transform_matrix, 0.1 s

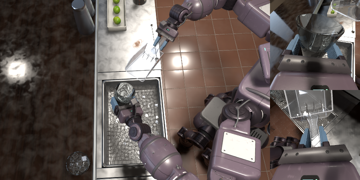R 610 156 1129, -6 84 -54, 99 12 8, 26. L 547 478 1147, 89 -35 -29, -45 -80 -40, 79. Camera 306 654 2058, 24 -25 -94, -74 -67 -1
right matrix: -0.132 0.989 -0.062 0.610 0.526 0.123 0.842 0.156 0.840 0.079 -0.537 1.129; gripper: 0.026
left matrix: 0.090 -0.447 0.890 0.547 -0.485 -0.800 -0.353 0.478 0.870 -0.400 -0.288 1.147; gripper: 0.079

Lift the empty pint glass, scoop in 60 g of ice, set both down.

right matrix: -0.225 0.974 0.032 0.612 0.554 0.101 0.826 0.160 0.801 0.204 -0.563 1.158; gripper: 0.000
left matrix: 0.088 -0.446 0.891 0.546 -0.486 -0.800 -0.352 0.478 0.870 -0.402 -0.286 1.149; gripper: 0.069
